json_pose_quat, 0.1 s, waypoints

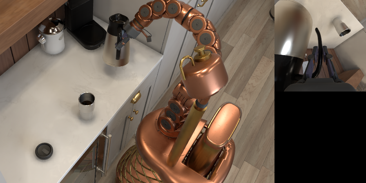R 451 -52 289, 33 50 -80, -55 79 27, 15. Camera -116 947 1566, 22 -53 -82, -83 -54 12
{"arm": {"position": [0.451, -0.052, 0.289], "rotation": [0.235, -0.245, 0.916, 0.213], "gripper": 0.015}}

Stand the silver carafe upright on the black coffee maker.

{"arm": {"position": [0.492, -0.079, 0.278], "rotation": [0.243, -0.242, 0.918, 0.199], "gripper": 0.001}}
